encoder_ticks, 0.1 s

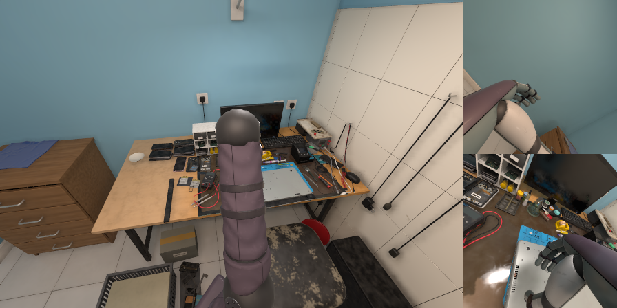R joints 6 20 -52 113 -15 10 29, 331 -664 127, -6 15 -99, 38 -91 -16, 49, tips 15 11 139, 21 74 140, 4 75 140, -12 77 136, -27 80 121. L joints -45 50 -59 141 17 -78 112, 579 326 295, 95 -30 4, -30 -95 5, 114, tips 15 24 137, 21 -109 141, 4 -109 140, -13 -110 136, -28 -111 118. Torso joints 498. Camera 22 -72 805, 46 -64 -62, -82 -58 0
2117,2278,1456,3338,1881,2166,2374,49,15,11,139,21,74,140,4,75,140,-12,77,136,-27,80,121,1542,2616,1373,3657,2236,1158,3324,114,15,24,137,21,-109,141,4,-109,140,-13,-110,136,-28,-111,118,498

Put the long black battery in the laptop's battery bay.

1898,2402,1288,3361,1935,2163,2561,54,15,7,139,21,77,140,4,76,140,-12,77,136,-27,80,121,1541,2615,1373,3657,2235,1157,3324,114,15,24,137,21,-109,141,4,-109,141,-13,-110,136,-28,-111,118,497
